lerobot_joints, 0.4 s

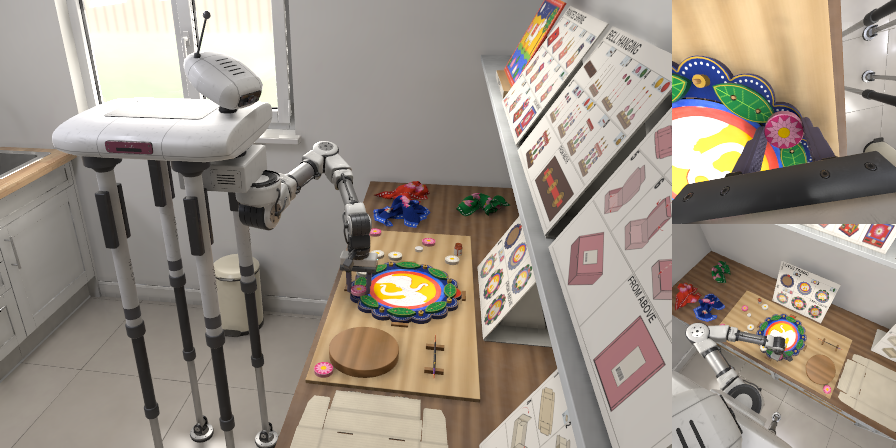R joints -74 101 102 142 -88 -74 22, 536 25 48, 0 0 -100, -100 -1 0, 48. Torso joints 648. Base. Camera 774 -1497 1005, -18 89 -43, 98 19 -2
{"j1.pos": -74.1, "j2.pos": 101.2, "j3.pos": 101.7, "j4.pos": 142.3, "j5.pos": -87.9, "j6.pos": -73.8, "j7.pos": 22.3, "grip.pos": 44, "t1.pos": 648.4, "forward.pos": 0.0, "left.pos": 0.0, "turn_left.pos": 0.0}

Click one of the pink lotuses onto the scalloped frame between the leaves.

{"j1.pos": -74.2, "j2.pos": 101.3, "j3.pos": 101.4, "j4.pos": 142.3, "j5.pos": -88.2, "j6.pos": -73.9, "j7.pos": 22.4, "grip.pos": 35, "t1.pos": 648.5, "forward.pos": 0.0, "left.pos": 0.2, "turn_left.pos": 0.0}
